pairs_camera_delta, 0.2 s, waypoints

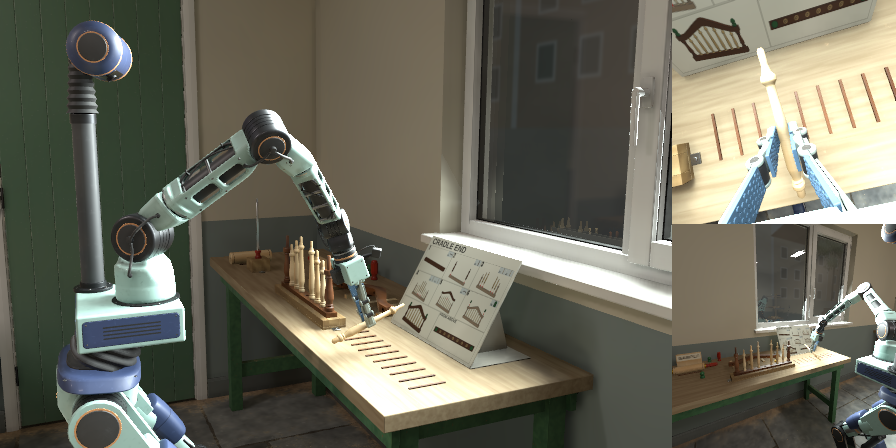R 84 254 1672, 32 91 27, 39 13 -91, 16. Base. Camera 592, 0 -99 -15

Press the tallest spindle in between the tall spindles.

position x=-60 y=-38 z=+55 rotation rx=+5.7 ry=+2.3 rz=-13.4 grip=-15 | base forward=+0 left=+1 turn_left=+0.0
